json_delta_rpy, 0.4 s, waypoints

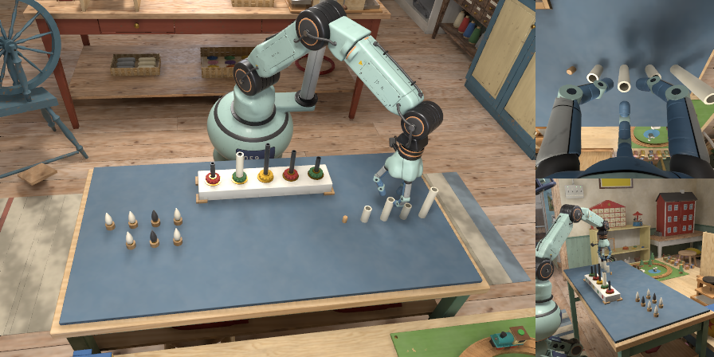R 465 315 112, 0 0 -100, 51 86 0, 38, tips 0 -27 147, 23 13 146, -23 13 146. Base. Camera 1191 -202 913, -71 16 -69, 16 99 6

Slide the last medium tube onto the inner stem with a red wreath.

{"arm": {"position": {"x": 0.0, "y": 0.0, "z": -22.0}, "rotation": {"roll": 0.0, "pitch": 0.0, "yaw": -0.1}, "grip": 0.10, "thumb": {"thumb_x": 0.0, "thumb_y": 12.0, "thumb_z": 0.0}, "index": {"index_x": -10.4, "index_y": -6.2, "index_z": 0.3}, "middle": {"middle_x": 10.4, "middle_y": -6.2, "middle_z": 0.3}}}
